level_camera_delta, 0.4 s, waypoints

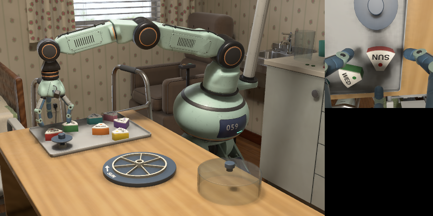R -393 477 1410, -1 100 0, -100 -1 5, 92, tips 0 -54 147, 47 27 146, -46 27 146. Base. Camera 556, 0 30 96, 100 0 0

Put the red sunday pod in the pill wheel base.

R497526498500502500501t500500500i500500500m500500500 B500500500
